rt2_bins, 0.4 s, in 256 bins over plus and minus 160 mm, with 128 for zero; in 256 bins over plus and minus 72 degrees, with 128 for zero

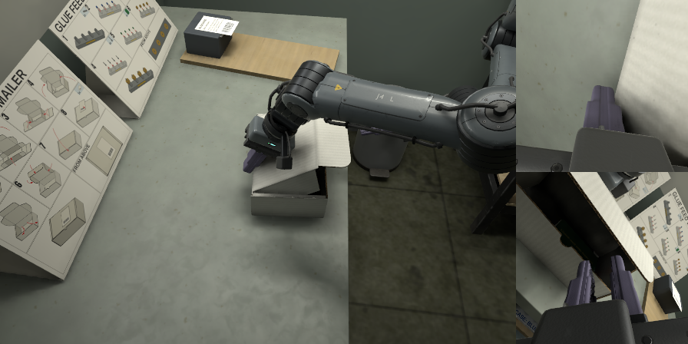R 435 -19 142, 97 -4 -24, 20 -45 87, 20. L 691 32 76, 45 -3 -89, -89 8 -46, 0. Base. Camera 689 629 791, -2 -63 -78, -100 3 0

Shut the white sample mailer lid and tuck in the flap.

0 139 167 146 89 138 134 217 128 128 128 128 128 128 255 128 128 128
